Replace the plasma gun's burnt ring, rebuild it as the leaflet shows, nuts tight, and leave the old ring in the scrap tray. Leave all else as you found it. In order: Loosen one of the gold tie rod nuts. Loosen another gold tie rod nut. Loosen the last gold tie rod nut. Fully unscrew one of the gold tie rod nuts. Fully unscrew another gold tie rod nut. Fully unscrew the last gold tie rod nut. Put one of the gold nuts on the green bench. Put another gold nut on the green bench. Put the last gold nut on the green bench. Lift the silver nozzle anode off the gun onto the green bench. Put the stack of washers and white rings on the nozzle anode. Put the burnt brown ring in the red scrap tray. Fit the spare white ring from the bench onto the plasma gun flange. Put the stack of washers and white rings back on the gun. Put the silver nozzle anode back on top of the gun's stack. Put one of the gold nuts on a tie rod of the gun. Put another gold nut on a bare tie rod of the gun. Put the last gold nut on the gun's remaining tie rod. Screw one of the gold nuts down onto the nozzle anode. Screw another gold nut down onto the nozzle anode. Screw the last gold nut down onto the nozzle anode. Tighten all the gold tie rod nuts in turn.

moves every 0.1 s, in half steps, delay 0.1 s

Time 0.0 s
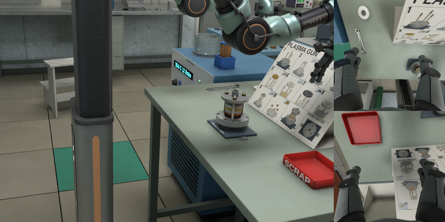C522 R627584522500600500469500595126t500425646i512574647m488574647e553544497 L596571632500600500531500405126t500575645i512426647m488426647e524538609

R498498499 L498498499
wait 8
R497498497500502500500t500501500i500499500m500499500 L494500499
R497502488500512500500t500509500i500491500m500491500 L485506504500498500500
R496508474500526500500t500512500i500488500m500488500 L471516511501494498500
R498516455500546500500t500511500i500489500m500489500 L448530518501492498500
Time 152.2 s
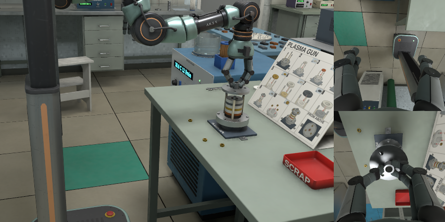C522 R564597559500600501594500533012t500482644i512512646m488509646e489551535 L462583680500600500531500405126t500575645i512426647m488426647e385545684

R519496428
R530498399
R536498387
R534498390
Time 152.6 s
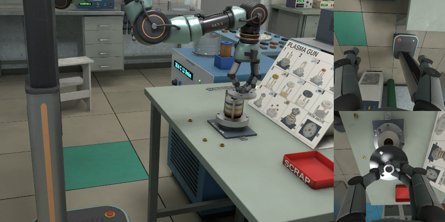C522 R569597546500600500594500533012t500482644i512512646m488509646e492548525 L462583680500600500531500405126t500575645i512426647m488426647e385545684

R526506413
R520516432
R511536457
R506554472
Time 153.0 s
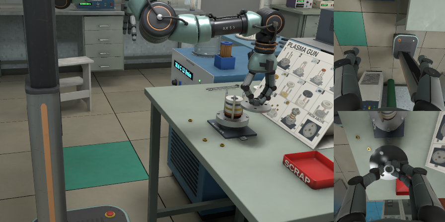C522 R576601525500600501594500533012t500482644i512512646m488509646e497542513 L462583680500600500531500405126t500575645i512426647m488426647e385545684

R501570487
R499582497
R497588503
R496584500
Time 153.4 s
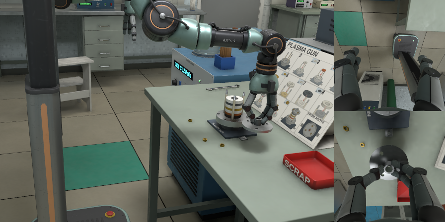C522 R577618522499600501594500533012t500482644i512512646m488509646e500542519 L462583680500600500531500405126t500575645i512426647m488426647e385545684

R497562503
R497538501
R497520501
R496510500
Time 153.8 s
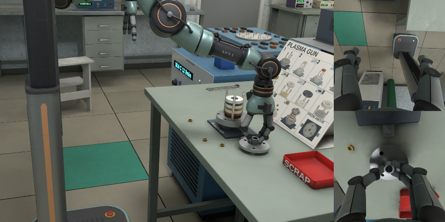C522 R576631522500600501594500533012t500482644i512512646m488509646e504540523 L462583680500600500531500405126t500575645i512426647m488426647e385545684

R497502501
hold
hold
hold
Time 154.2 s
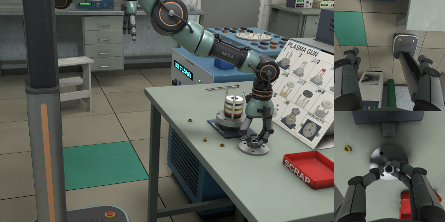C522 R576633522500600500594500533011t500482644i512512646m488509646e504540524 L462583680500600500531500405126t500575645i512426647m488426647e385545684

R497500501t500518492i500485494m500487494
Rt500506498i500495498m500495498
R497498501t500499500i500501500m500501500
Rt500498500i500502500m500502500
Rt500497500i500503500m500503500
Rt500497500i500504500m500504500
Rt500487500i500517500m500519500
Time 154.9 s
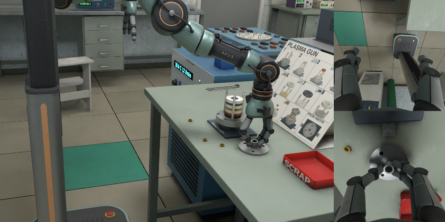C522 R576633522500600500594500533018t500478645i512514646m488512646e504540524 L462583680500600500531500405126t500575645i512426647m488426647e385545684

Rt500479501i500523501m500527500
R498498499t500474501i500528501m500529501
Rt500483500i500520500m500521500
Rt500492500
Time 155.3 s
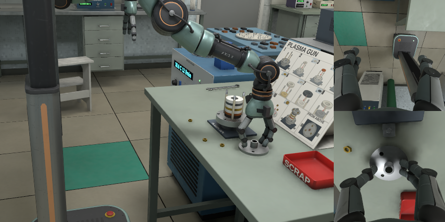C522 R576633522500600500594500533065t500457646i512538647m488538647e505540524 L462583680500600500531500405126t500575645i512426647m488426647e385545684

hold
hold
hold
R498494499
R498476499
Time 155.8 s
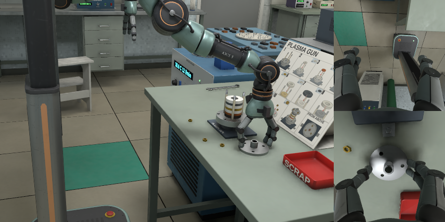C522 R576633522500600500594500533077t500452646i512546647m488546646e504540524 L462583680500600500531500405126t500575645i512426647m488426647e385545684

R498454499
R496424498
R496400498
R496396505
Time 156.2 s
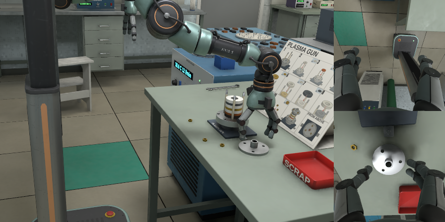C522 R576620522500600500594500533077t500452646i512546647m488546646e498543517 L462583680500600500531500405126t500575645i512426647m488426647e385545684

R495408511
R490430526
R484448545
R474472572
